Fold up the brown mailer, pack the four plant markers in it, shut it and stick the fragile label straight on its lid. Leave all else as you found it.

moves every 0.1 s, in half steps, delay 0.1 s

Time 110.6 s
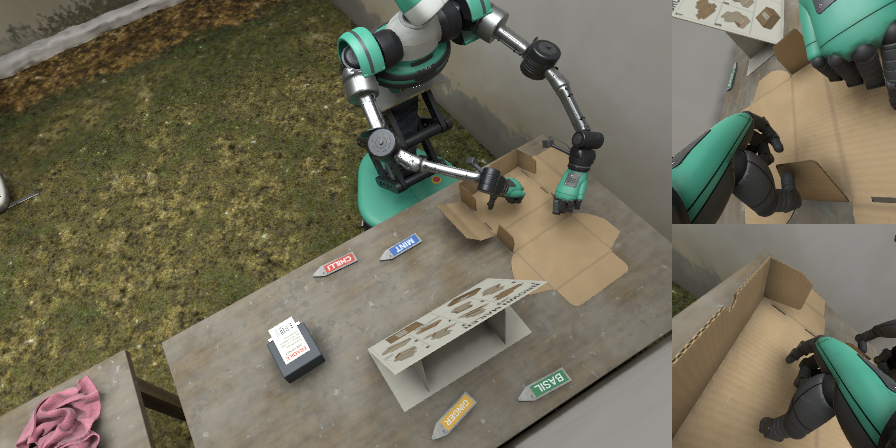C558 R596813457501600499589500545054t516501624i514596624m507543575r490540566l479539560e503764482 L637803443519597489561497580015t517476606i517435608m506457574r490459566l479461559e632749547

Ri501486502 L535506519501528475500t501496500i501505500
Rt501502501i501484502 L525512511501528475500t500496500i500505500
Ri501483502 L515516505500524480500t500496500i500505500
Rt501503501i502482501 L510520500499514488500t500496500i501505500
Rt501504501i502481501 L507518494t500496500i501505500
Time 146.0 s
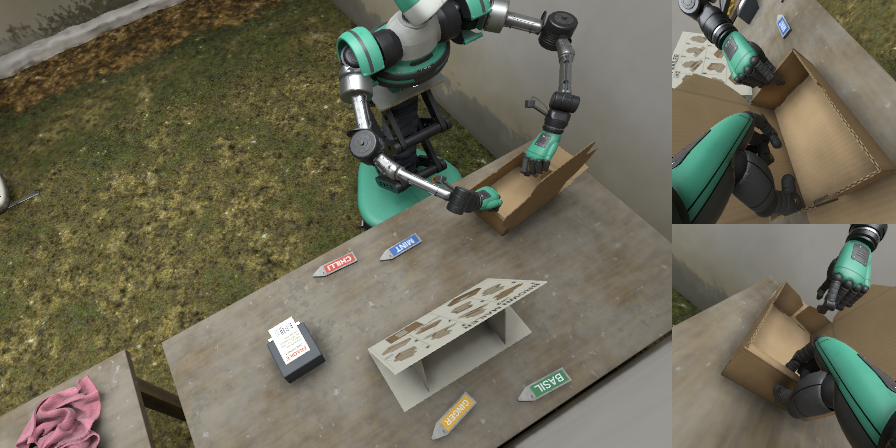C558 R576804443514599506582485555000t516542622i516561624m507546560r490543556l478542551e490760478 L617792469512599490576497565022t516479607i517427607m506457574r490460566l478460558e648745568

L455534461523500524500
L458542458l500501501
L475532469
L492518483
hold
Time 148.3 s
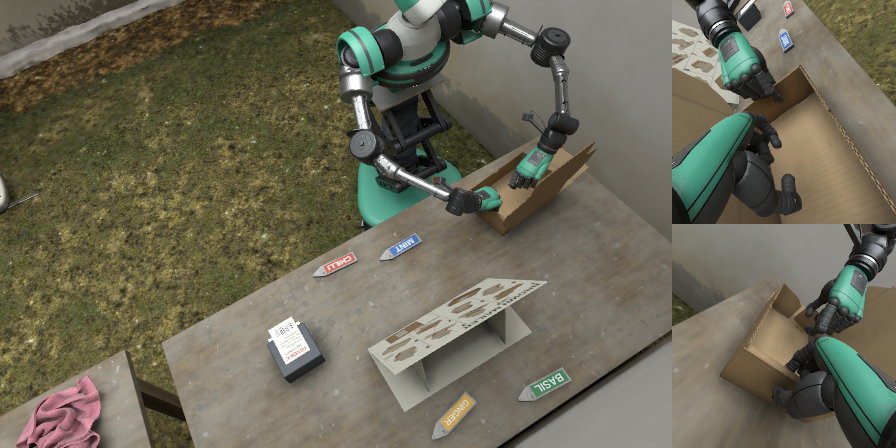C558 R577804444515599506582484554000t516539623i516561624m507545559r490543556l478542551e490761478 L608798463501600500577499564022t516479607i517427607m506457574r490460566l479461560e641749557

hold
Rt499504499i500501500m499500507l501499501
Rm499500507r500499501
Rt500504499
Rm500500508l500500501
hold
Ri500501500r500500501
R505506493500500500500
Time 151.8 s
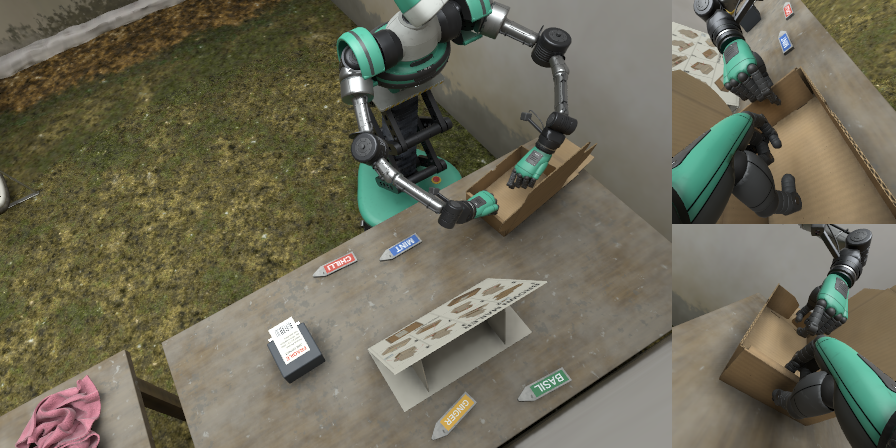C558 R577804443530594517578465552001t514537624i516560624m507547562r490543556l478542551e491764480 L607797464501600501577499564022t516479607i517427607m506457574r490460566l479461560e641748558

R503552505496500517500
R503554505491500524500
R503556505489500527500
R501556504491500526500e510494498
R498556500491500526500
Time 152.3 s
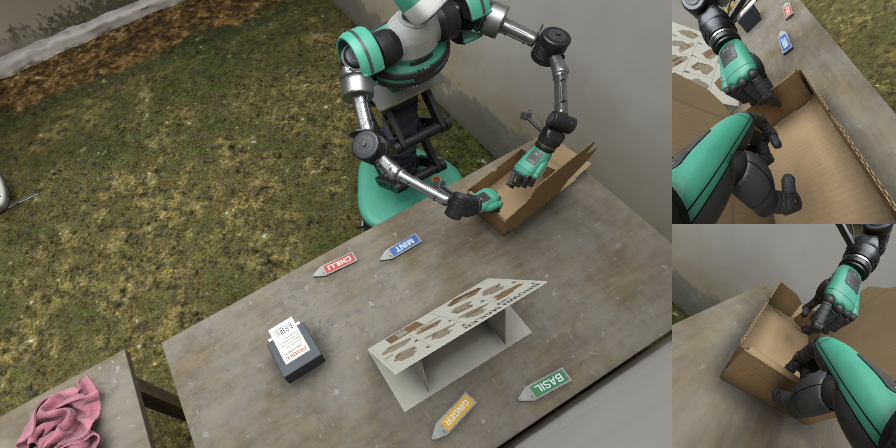C558 R578804444517598508582481555001t515537624i516560624m507547561r490543556l478542551e492761479 L607797464501600500577499564022t516479607i517427607m506457574r490460566l479461560e641748558

R496558499493502524500
hold
hold
R493556495504500507500
hold
hold
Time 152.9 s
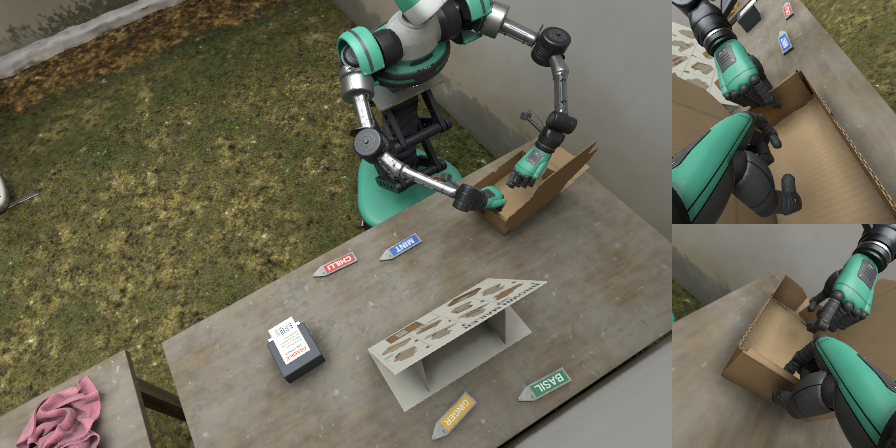C558 R578804444510599503583490555000t515537624i516560624m507546560r490543556l478542551e493759478 L607797464501600500577499564022t516479607i517427607m506457574r490460566l479461560e641749558

R493546497t503524491i503485494
R494534499t505534483i505475487
R498524500499500515500t505537481i505472486
R500518502492500522500i505472485
R503514503485500528500t506536481
R503514503482500530500
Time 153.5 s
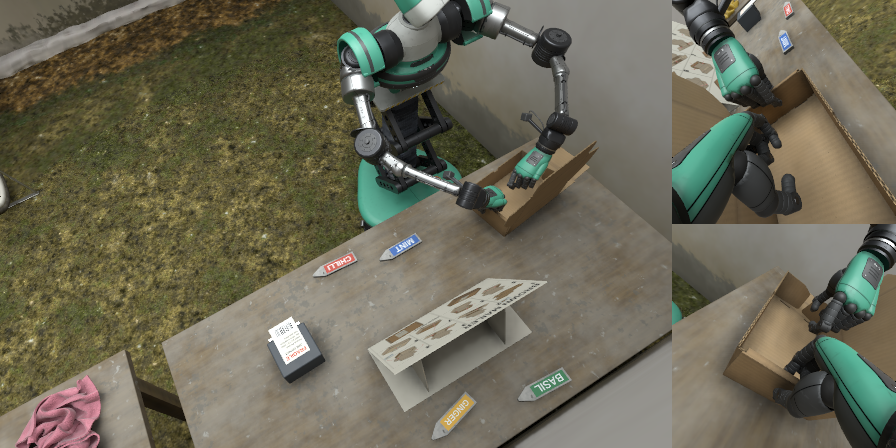C558 R578804444500600500583500555000t514540624i516557623m507546560r490543556l478542551e495757477 L607798463501600501577499564022t516479607i517427607m506457574r490460566l479461560e641749558

R503514503484500528500
R500514502487500523500
R498512500491500516500t506536480i505476488
hold
hold
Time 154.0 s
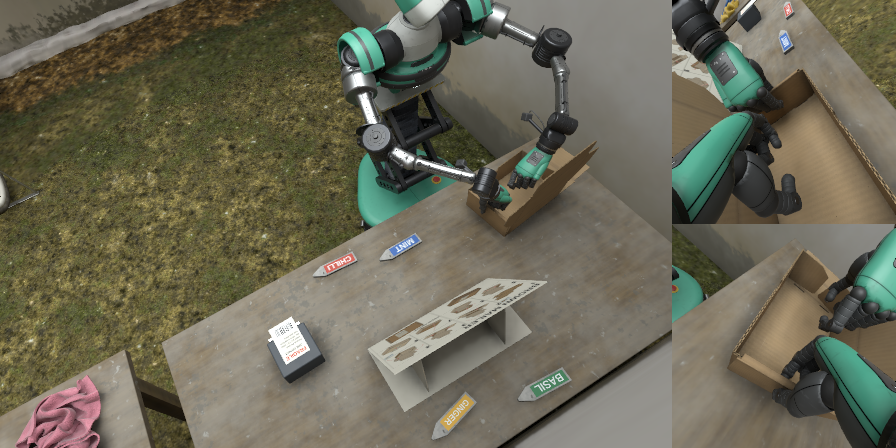C558 R579804444483598489582521554000t514539624i516556622m507545563r490543556l478542551e499753477 L607798463501600501577499564022t516479607i517427607m506457574r490460566l479461560e641748558

R493510497511500485500t505534482i504478490 L483482497485500489500t500497500i500503500
R491508494524500468500t505531484i504481491 L464462493468500476500t501492500i501508500
R488506492530500459500t504529486i503483493 L447456493459500470500t501488500i501512501
R488506492532500456500t504527487i503484493 L441466492459500472500i502512501
R488506492532500456500t504526488i503486494 L435482491461500472500i500505500
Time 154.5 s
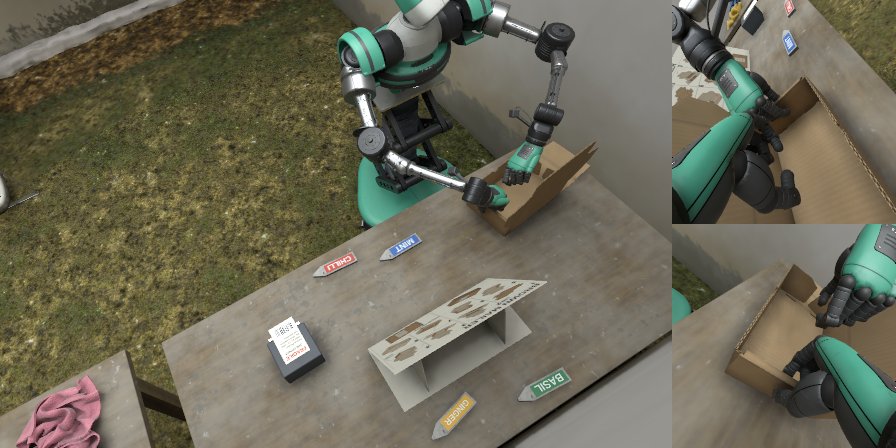C558 R578804443504600503583495555000t515539624i516557623m507546562r490543556l478542551e493759478 L600791462516597480576501564008t517470607i518437608m506457574r490460566l479461560e645745562

R490506492530500459500t503525489 L430492490459500472500t500496500i500504500
R493510495521500473500t502524489i502486494 L425498492459500472500t500501500i500502499
R496512499511500485500t502523490 L425500492462500473500t500504499i501506498m500500499r500500499l500500499e483522477
R498512500 L434506486467500478500t500502500i500501500m500500501r500500501l501500500e475526471
R500510502502500500500 L445518483476500485500t500500499i500501500m500500501r500500501
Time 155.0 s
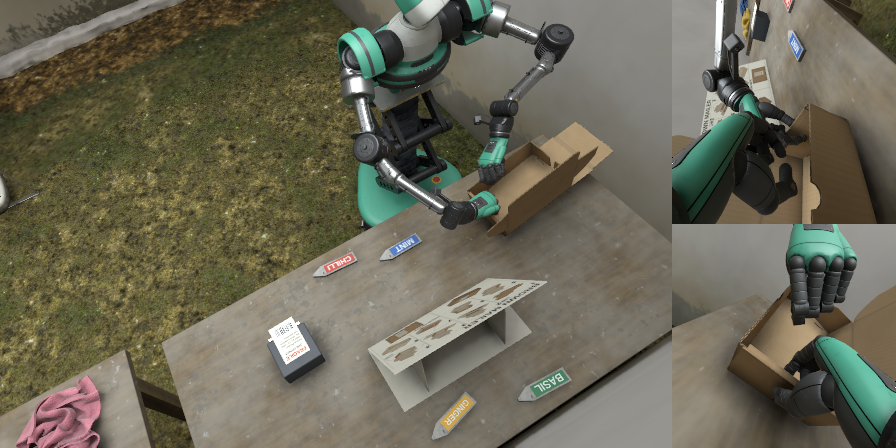C558 R577805443529594520578465552000t515539624i516558623m507546562r490543556l478542551e493764480 L583789459537578450577505564002t517468606i519444607m507457573r490460565l478461559e641748558

R500508502 L459524480t501494498i501503498m500500499r500500499l500499499
L472526482495500497500t500498500i500499500m500499500r500500499l500499500
L485518487t500499500i500500499
Rt501522491i502486495 Lt500497499i500502499m500500499r500500499l500500499
Lt500501500i500500501m499500500r500500501l500501501
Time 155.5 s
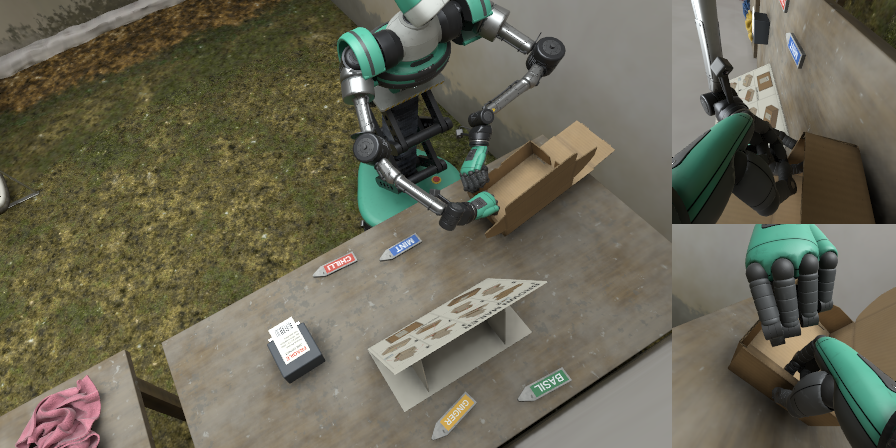C558 R577805443529594520578465552000t515539624i516558623m507546561r490543556l478542551e493764480 L575794455541572444577506564000t518465606i519444607m507456574r490460565l479460559e636753553

Lt500497499i500502500m500500499r500500499l500501500
Lt500500501i500497501m500500501r500500501l500500501
hold
L500500502
L501498504
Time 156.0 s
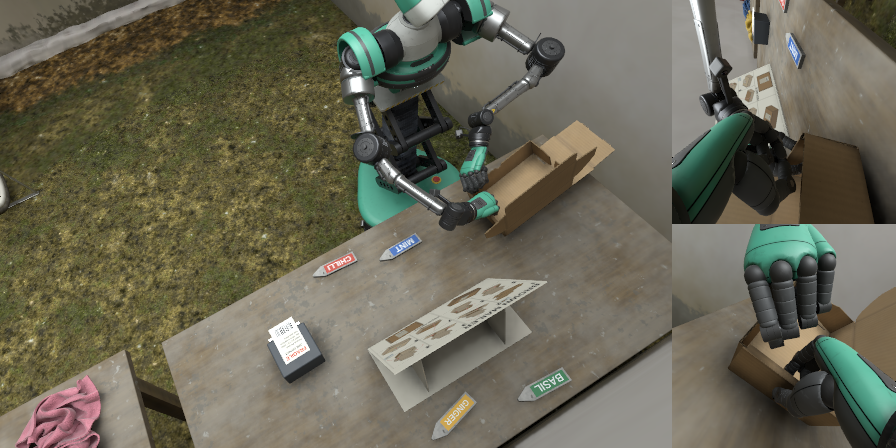C558 R577805443529594520578465552000t515539624i516558623m507546562r490543556l478542551e493764480 L575793455541572444577506563000t518463606i519443607m506456574r490460566l478461560e637753553

hold
hold
hold
R502508502494500511500e497490495
R505508503488500521500
R505508505483500526500t500521491i503485494
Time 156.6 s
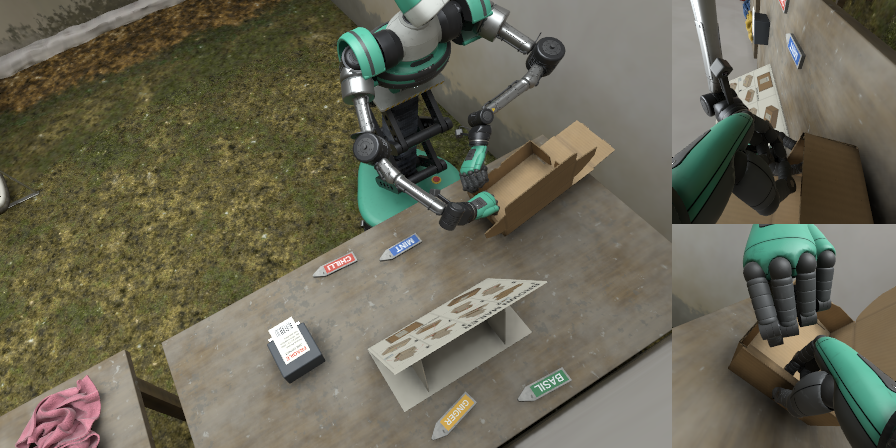C558 R577805443525595517579469553000t515540624i516559624m507546561r490543556l478542551e492762479 L575793455541572444577506563000t518463606i519443607m506456574r490460566l478461560e637753553

R503510503483500526500
R503512503483500526500
R500514502483500526500
R500516502483500526500
R498518502485500524500
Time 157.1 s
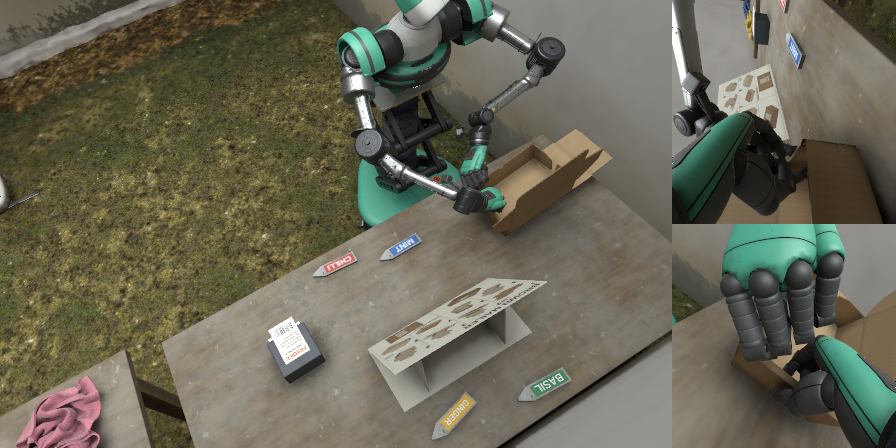C558 R578805444505600504583493555000t515541624i517559623m507545562r490543556l478542551e495758478 L575793456541572444577506564000t518463606i519443607m506456574r490460566l478461560e637753553

R498520500488500519500
R496520499491500514500
hold
R491520496497500507500
hold
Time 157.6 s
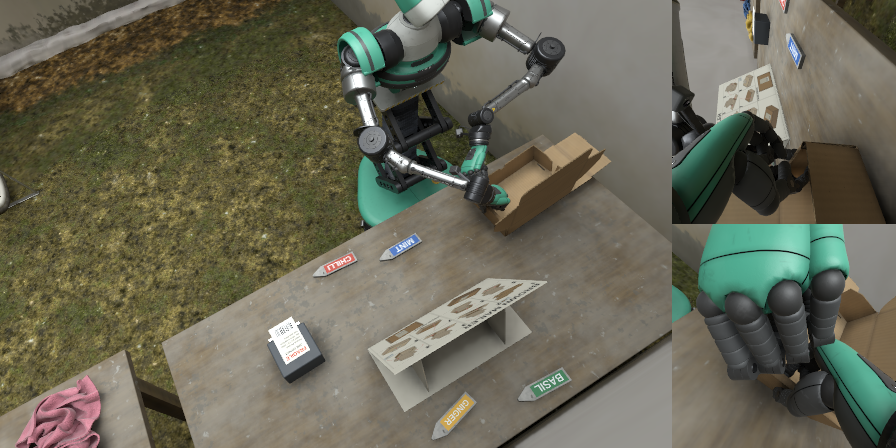C558 R579805444495600497583506555000t515541624i517559623m507545563r490543556l478542551e496756477 L575793456541572444577506564000t518463606i519443607m506456574r490460566l478461560e637753553

hold
R496520499 L507500503500506500500
R500520502 L511500506500510500500
R503520503 L516502509502512500500
R503520503 L514502509502512500500
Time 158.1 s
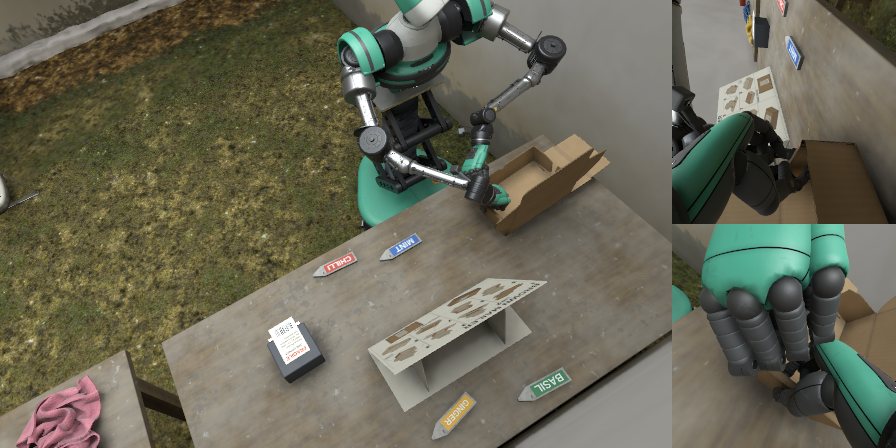C558 R580805444495600496583506555000t515540624i517559623m507545563r490543556l478542551e497756478 L576793457538572442580506560000t518463606i519443607m506456574r490460566l478461560e639752556

R503520503 L516502507500514500500
R503520503 L516502507500512500500
R502520502t503522491i502487496
L504500501
hold
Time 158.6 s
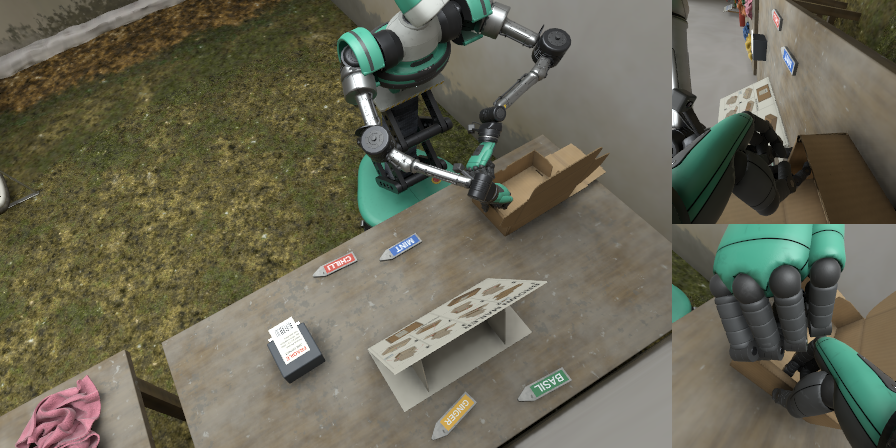C558 R581804445494600496583507555000t515539624i517557623m507546562r490543556l478542551e498756478 L579793458533572439585506553000t518463606i519443607m506456574r490460566l478461560e642750560

hold
hold
hold
hold
L501502496
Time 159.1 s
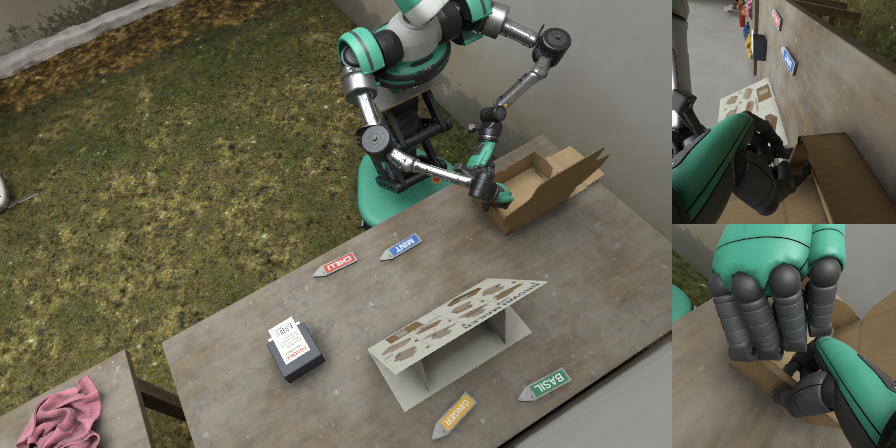C558 R582804445494600496583508555000t516538624i517557623m507546562r490543556l478542551e498756478 L579793459533572439585506553000t518463606i519443607m506456574r490460566l478461560e642750560

hold
hold
hold
R496518499t504532484i504479490 L498508498
R496514499t504536481i504475487 L495512497
R496510499 L497516497
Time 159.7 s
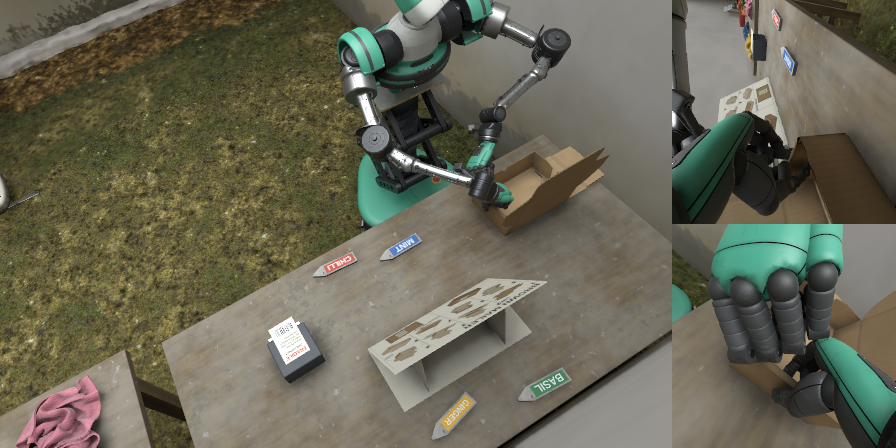C558 R582804445494600496583508555000t515539624i516557623m507546562r490543556l478542551e498756478 L579794458533572439585506553000t518463606i519443607m506456574r490460566l478461560e642751559

R496506499t505536480i505475487 L500514498
L500512500
L500510500
L500508500
L500510500i499500501
